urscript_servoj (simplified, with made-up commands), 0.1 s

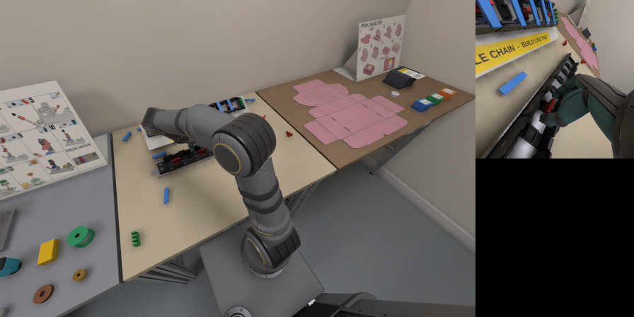R joints -7 20 17 96 -38 85 125, 456 51 881, 0 1 -100, -1 -100 -1, 25, tips 12 13 105, 12 65 105, 5 36 60. Torso joints 409. Base. Head -27 52. Camera 7 124 1375, 55 -29 -78, -46 -89 0
servoj([-0.1282, 0.3410, 0.3045, 1.6670, -0.6719, 1.4848, 2.1846])
rq_move(176)
set_thumb([0.012, 0.013, 0.105])
set_index([0.012, 0.065, 0.105])
set_middle([0.005, 0.036, 0.060])
set_torso([0.409])
set_base([0.000, 0.000, 0.0000])
set_head([-0.4772, 0.9017])

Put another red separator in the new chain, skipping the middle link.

servoj([-0.1274, 0.3271, 0.3050, 1.6533, -0.6667, 1.5057, 2.1674])
set_middle([0.005, 0.037, 0.062])
set_base([0.000, 0.000, 0.0004])
